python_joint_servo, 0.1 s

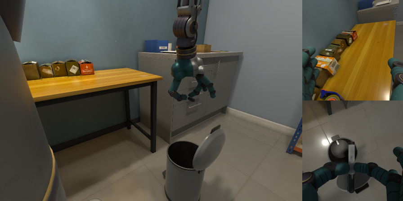R joints 74 44 2 117 17 -20 20, 227 -771 710, 10 -31 -95, -40 -88 25, 8, tips 0 -22 208, 37 125 232, 0 14 211, -37 125 232. L joints 17 41 -5 121 -86 -53 81, 691 76 1045, 50 -79 -35, -86 -41 -29, 202, tips 0 120 232, 37 -117 234, 0 -117 234, -37 -117 234. Torso joints 161. Camera -206 -200 967, 75 -55 -37, -60 -80 0
right.servo_j([1.298, 0.768, 0.029, 2.035, 0.301, -0.347, 0.344])
right.gripper.move(0.008)
right.move_thumb(0.000, -0.022, 0.208)
right.move_index(0.037, 0.125, 0.232)
right.move_middle(0.000, 0.014, 0.211)
right.move_ring(-0.037, 0.125, 0.232)
left.servo_j([0.302, 0.715, -0.090, 2.117, -1.497, -0.928, 1.421])
left.gripper.move(0.202)
left.move_thumb(0.000, 0.120, 0.232)
left.move_index(0.037, -0.117, 0.234)
left.move_middle(0.000, -0.117, 0.234)
left.move_ring(-0.037, -0.117, 0.234)
torso.move(0.161)

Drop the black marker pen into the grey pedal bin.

right.servo_j([1.371, 0.875, 0.071, 1.963, 0.258, -0.386, 0.303])
right.gripper.move(0.000)
right.move_thumb(0.000, -0.017, 0.205)
right.move_middle(0.000, 0.005, 0.205)
left.servo_j([0.303, 0.716, -0.089, 2.117, -1.496, -0.929, 1.419])
